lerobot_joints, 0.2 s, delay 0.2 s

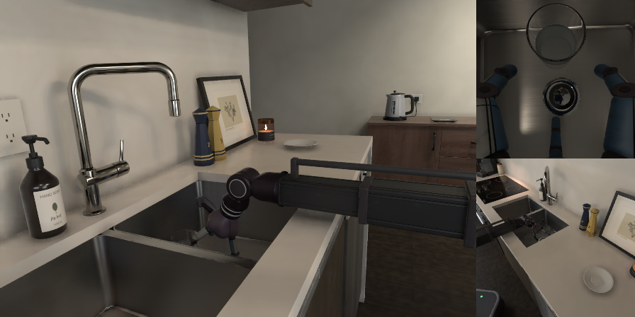R joints 48 154 154 0 -60 120, 636 -648 759, 34 -38 -86, -93 -26 -25, 132, tips 0 -74 146, 64 37 146, -63 37 147. Torso joints 492. Camera 801 169 1232, -30 -92 -25, -95 32 -5
{"j1.pos": 47.8, "j2.pos": 154.4, "j3.pos": 154.4, "j4.pos": -0.3, "j5.pos": -59.6, "j6.pos": 120.2, "grip.pos": 93, "thumb_x.pos": 0.0, "thumb_y.pos": -73.7, "thumb_z.pos": 146.2, "index_x.pos": 64.3, "index_y.pos": 37.0, "index_z.pos": 146.4, "middle_x.pos": -63.3, "middle_y.pos": 37.2, "middle_z.pos": 146.7, "t1.pos": 491.5}

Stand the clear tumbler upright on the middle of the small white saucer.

{"j1.pos": 47.8, "j2.pos": 166.7, "j3.pos": 166.7, "j4.pos": -0.3, "j5.pos": -59.7, "j6.pos": 120.1, "grip.pos": 85, "thumb_x.pos": 0.0, "thumb_y.pos": -69.2, "thumb_z.pos": 146.2, "index_x.pos": 58.8, "index_y.pos": 33.8, "index_z.pos": 146.4, "middle_x.pos": -59.8, "middle_y.pos": 34.7, "middle_z.pos": 146.7, "t1.pos": 491.9}
